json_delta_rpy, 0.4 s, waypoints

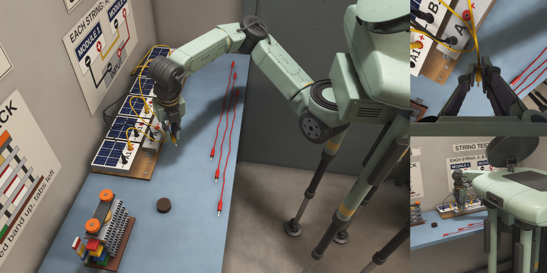R 690 42 90, 4 -7 -100, -85 -53 0, 11. Camera 499 699 806, 8 -67 -74, -99 -12 -1

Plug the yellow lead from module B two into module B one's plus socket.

{"arm": {"position": {"x": 51.9, "y": -30.5, "z": 82.4}, "rotation": {"roll": -14.7, "pitch": -8.9, "yaw": 21.9}, "grip": 0.07}}
